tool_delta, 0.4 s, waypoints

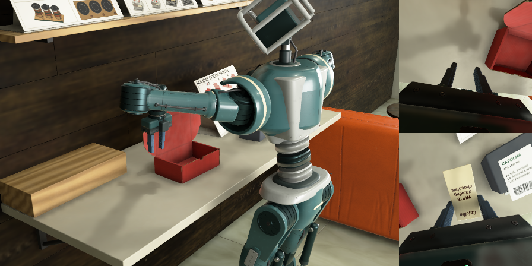R 200 703 2072, -14 98 15, 71 0 70, 55. L -166 648 1627, -7 100 6, 65 0 76, 40. Base. Camera 830, 0 34 94, 100 1 0

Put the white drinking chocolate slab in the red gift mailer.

R468357490501500495493 L500500500 B500500500
